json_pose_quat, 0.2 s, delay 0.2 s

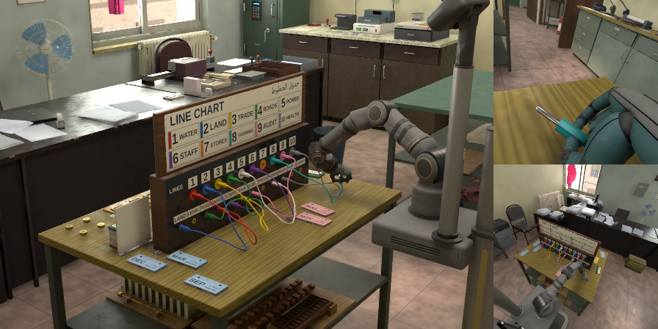R 521 -203 31, 31 -38 -87, -78 -63 0, 2, tips 14 28 89, 15 49 91, 6 37 55. Base. Camera -736 1932 942, 60 -74 -32, -78 -63 -1
{"arm": {"position": [0.521, -0.203, 0.031], "rotation": [0.110, 0.874, -0.415, 0.229], "gripper": 0.002, "thumb": [0.014, 0.028, 0.089], "index": [0.015, 0.049, 0.091], "middle": [0.006, 0.037, 0.055]}, "base": [0.000, 0.000, 0.000]}

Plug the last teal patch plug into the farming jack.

{"arm": {"position": [0.530, -0.182, 0.057], "rotation": [0.068, 0.929, -0.269, 0.246], "gripper": 0.000, "thumb": [0.018, 0.052, 0.072], "index": [0.021, 0.025, 0.070], "middle": [0.006, 0.038, 0.053]}}
